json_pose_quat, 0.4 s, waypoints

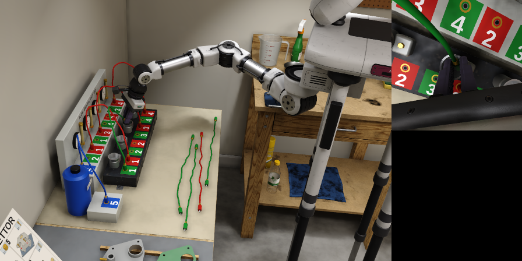R 908 81 104, 31 10 -95, 76 -63 17, 12. Base. Camera 166 1473 1087, 25 -80 -55, -94 -33 5
{"arm": {"position": [0.908, 0.081, 0.104], "rotation": [0.020, 0.888, 0.430, 0.162], "gripper": 0.012}, "base": [0.000, 0.000, 0.000]}

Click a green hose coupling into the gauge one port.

{"arm": {"position": [0.898, 0.097, 0.178], "rotation": [-0.051, 0.866, 0.442, 0.228], "gripper": 0.000}}
